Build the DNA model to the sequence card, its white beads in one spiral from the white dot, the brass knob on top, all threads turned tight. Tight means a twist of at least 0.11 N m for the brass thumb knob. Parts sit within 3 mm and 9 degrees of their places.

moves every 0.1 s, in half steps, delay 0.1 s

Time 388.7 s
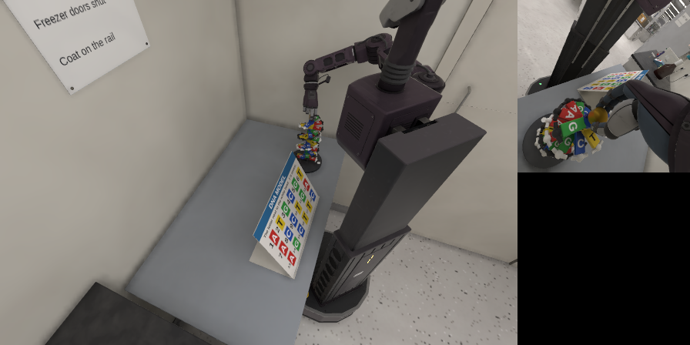C549 R555671481500600501494501400020t513523605i521555606m506554605r492536547l482535543e611602487

hold
hold
R499502498500520500500
R501502498500542500500
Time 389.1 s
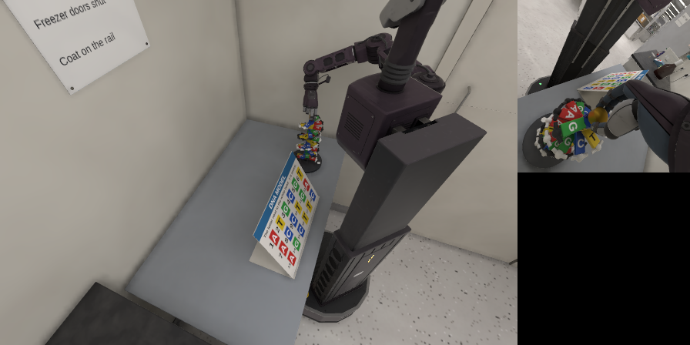C549 R555672481500600501494501400020t513523605i521555606m506554605r492536547l482535543e611602487

R501502498500564500500
R501502498500574500500
R501502498500578500500
R501500498499578502500
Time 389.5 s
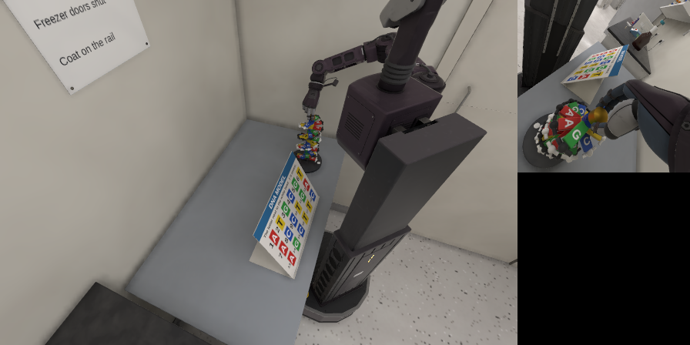C549 R555672481500600501452501412020t512522605i521555606m506554605r492536547l482535543e620602487

R501502498499578502500e544458492
R501502498500580500500e536456492
R501502498500580500500
R501502498500576500500t504519494e507444492
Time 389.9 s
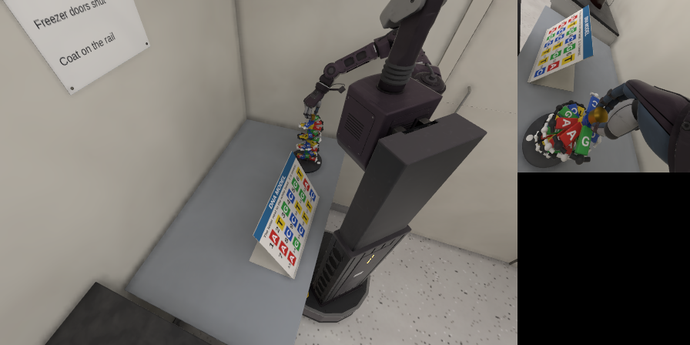C549 R555672481500600501411501455020t512522605i521555606m506554605r492536547l482535543e630593485

R501502498500556500500
R499502498500536500500
R498502499500524500500e473456494
R501502498500520500500e474470495
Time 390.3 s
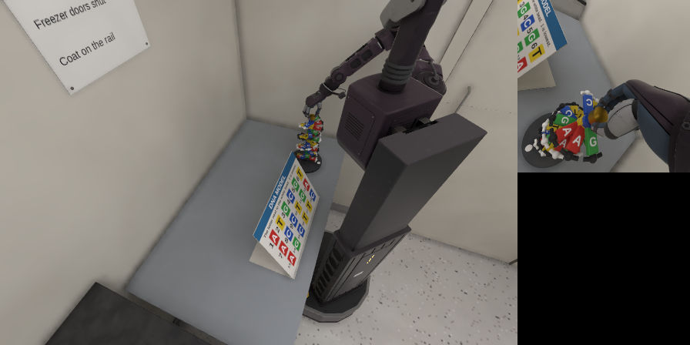C549 R556672481500600501402500482020t513522605i521555606m506554605r492536547l482535543e627584484

R501502496498520499500e490486497
R501502496500520500500e506502500
R499502496500520500500
R497502495500524500500
